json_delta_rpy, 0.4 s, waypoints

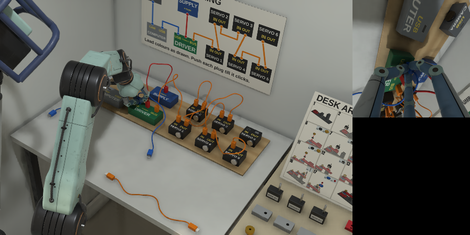R 563 178 66, 50 0 -87, 86 -11 50, 11, tips 0 -14 145, 14 -5 143, -12 -2 144. Base. Camera -564 -673 1152, 66 40 -64, 56 -83 5

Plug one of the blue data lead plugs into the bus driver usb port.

{"arm": {"position": {"x": -0.1, "y": 0.1, "z": -0.1}, "rotation": {"roll": 0.1, "pitch": -0.2, "yaw": 0.0}, "grip": 0.24, "thumb": {"thumb_x": 0.0, "thumb_y": -6.2, "thumb_z": 1.8}, "index": {"index_x": 7.0, "index_y": 21.3, "index_z": 4.3}, "middle": {"middle_x": -11.3, "middle_y": 19.4, "middle_z": 4.2}}, "base": {"forward": 0.4, "left": 0.0, "turn_left": 0.0}}
